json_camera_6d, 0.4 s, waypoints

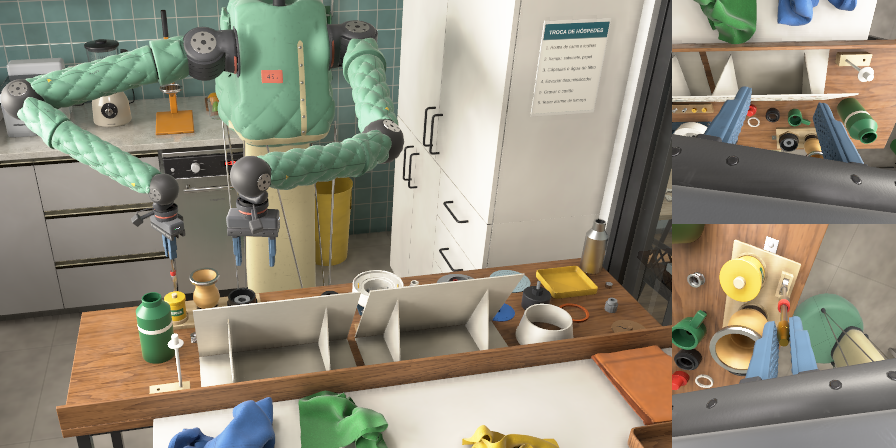R -483 86 2088, -1 88 48, -68 -35 64, 13. L -182 81 1618, -1 88 48, -100 -3 3, 64. Base. Camera 2081, 1 -88 -48
{"right": {"position": [-0.483, 0.086, 2.088], "rotation": [-0.729, 0.324, -0.603, -0.684, -0.353, 0.638], "gripper": 0.013}, "left": {"position": [-0.182, 0.081, 1.618], "rotation": [-0.042, 0.482, -0.875, -0.999, -0.027, 0.033], "gripper": 0.064}, "base": [0.000, 0.000, 0.000]}

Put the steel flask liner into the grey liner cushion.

{"right": {"position": [-0.483, 0.079, 2.084], "rotation": [-0.729, 0.324, -0.603, -0.685, -0.354, 0.637], "gripper": 0.027}, "left": {"position": [-0.176, 0.080, 1.616], "rotation": [-0.034, 0.483, -0.875, -0.999, -0.023, 0.026], "gripper": 0.064}, "base": [0.000, 0.000, 0.000]}
